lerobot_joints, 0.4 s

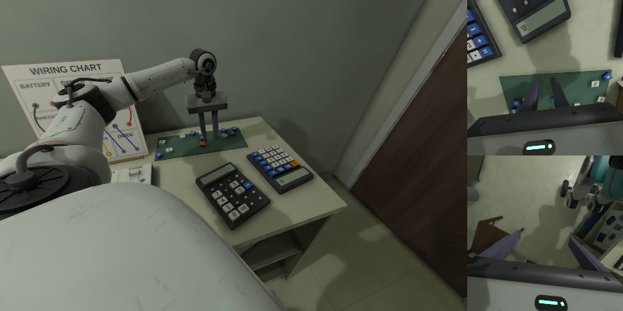R joints 12 128 16 99 -46 108 -162, 300 -410 325, 0 0 -100, 0 100 0, 128. L joints 79 81 -68 90 -94 100 -105, 417 530 72, 1 4 -100, -92 39 0, 29. Torso joints 258. Base. Head 49 40. Camera 126 64 436, 51 57 -64, 75 -66 0
{"right_j1.pos": 12.0, "right_j2.pos": 128.1, "right_j3.pos": 15.8, "right_j4.pos": 99.0, "right_j5.pos": -46.0, "right_j6.pos": 108.0, "right_j7.pos": -162.3, "right_grip.pos": 100, "left_j1.pos": 78.7, "left_j2.pos": 80.7, "left_j3.pos": -68.3, "left_j4.pos": 89.7, "left_j5.pos": -94.0, "left_j6.pos": 100.1, "left_j7.pos": -104.7, "left_grip.pos": 23, "t1.pos": 257.7, "forward.pos": 0.0, "left.pos": 0.0, "turn_left.pos": 0.0, "pan.pos": 48.7, "tilt.pos": 40.1}

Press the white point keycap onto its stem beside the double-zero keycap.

{"right_j1.pos": 11.9, "right_j2.pos": 128.1, "right_j3.pos": 15.8, "right_j4.pos": 99.0, "right_j5.pos": -46.0, "right_j6.pos": 108.0, "right_j7.pos": -162.3, "right_grip.pos": 100, "left_j1.pos": 79.4, "left_j2.pos": 74.7, "left_j3.pos": -67.9, "left_j4.pos": 64.7, "left_j5.pos": -100.4, "left_j6.pos": 96.8, "left_j7.pos": -133.1, "left_grip.pos": 23, "t1.pos": 257.6, "forward.pos": -0.1, "left.pos": 0.0, "turn_left.pos": 0.0, "pan.pos": 48.6, "tilt.pos": 40.1}
